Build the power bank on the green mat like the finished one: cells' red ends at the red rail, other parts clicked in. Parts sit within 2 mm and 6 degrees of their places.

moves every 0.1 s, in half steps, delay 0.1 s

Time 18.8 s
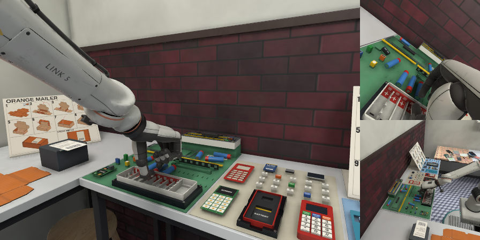C512 R485567405509598515553483583008t528544662i525584656m509561606r486557594l470555585e438467276

R499484497t497506493
Rt497505495
hold
hold
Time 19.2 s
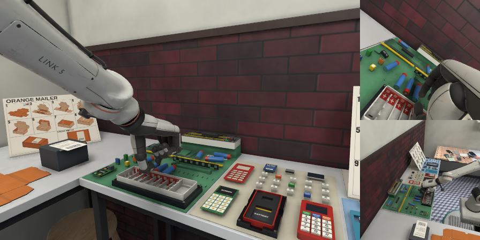C512 R485563405509598515552482583002t524549655i525584656m509561606r486557594l470555585e437467274

R510490506
R523484516496502502500t500502500i500498500
R544488532494504506500t500500499i500499500
R564494549491506506500t501503498i501496498m500500497r500500498l501500498
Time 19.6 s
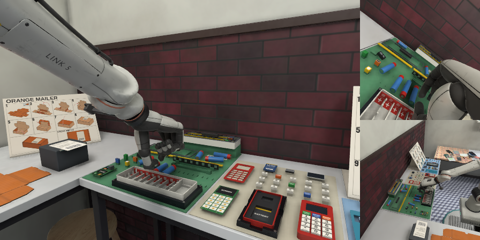C512 R490561409507599513554485583001t524550655i525583656m509561606r486557594l470555585e439467279

R582498562490508505500t500499500i500499500m499500500r500499500l501500500
R591500570489508507500t500503499i500497499m500500499r500500499l500500499
R588502566491506506500t500501501i500500501m500501502r500500501l500500501
R574504555492506505500t500502500i500499500m500501500r499500500
